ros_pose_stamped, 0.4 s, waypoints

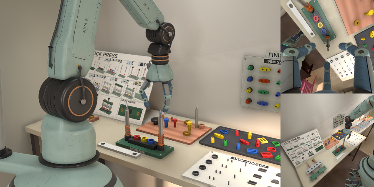R 331 -148 191, 1 3 -100, 21 -98 -2, 71, tips 0 -44 147, 37 22 146, -38 21 147. Base. Camera -826 -506 610, 89 33 -30, 34 -94 -3
pose: {position: {x: 0.3311, y: -0.1481, z: 0.1906}, orientation: {x: -0.995, y: -0.104, z: -0.006, w: 0.012}}
gripper: {position: 0.0710}
thumb: {thumb_x: 0.0000, thumb_y: -0.0440, thumb_z: 0.1468}
index: {index_x: 0.0375, index_y: 0.0218, index_z: 0.1465}
middle: {middle_x: -0.0376, middle_y: 0.0213, middle_z: 0.1467}
base: {forward: 0.0000, left: 0.0000, turn_left: 0.000}

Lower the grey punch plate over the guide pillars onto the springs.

pose: {position: {x: 0.3537, y: -0.0872, z: 0.2298}, orientation: {x: -0.984, y: -0.179, z: -0.004, w: 0.009}}
gripper: {position: 0.0729}
thumb: {thumb_x: 0.0000, thumb_y: -0.0441, thumb_z: 0.1467}
index: {index_x: 0.0386, index_y: 0.0225, index_z: 0.1463}
middle: {middle_x: -0.0386, middle_y: 0.0220, middle_z: 0.1466}
